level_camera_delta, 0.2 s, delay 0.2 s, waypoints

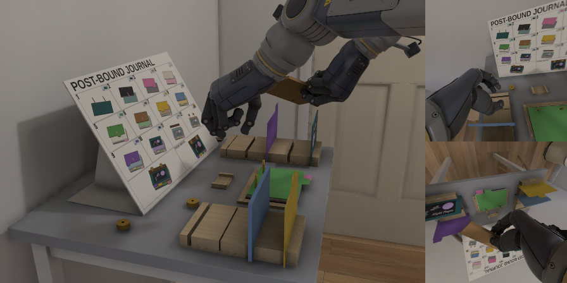R 200 195 844, -61 31 72, -22 81 -54, 1, tips 15 38 125, 24 53 126, 6 55 125, -10 43 56, -22 42 51. L 30 223 678, 2 94 34, 100 -1 -2, 26, tips 15 -27 124, 24 -68 125, 6 -67 125, -10 -40 66, -22 -39 60. Base. Camera 414, -1 34 94, 100 3 0

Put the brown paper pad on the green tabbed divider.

R500540470530462490499t504516494i497490496m499494497r500500500l501499501 L500500500500500500499t500500500i500500500m500500500r500500500l500500500 B500500500
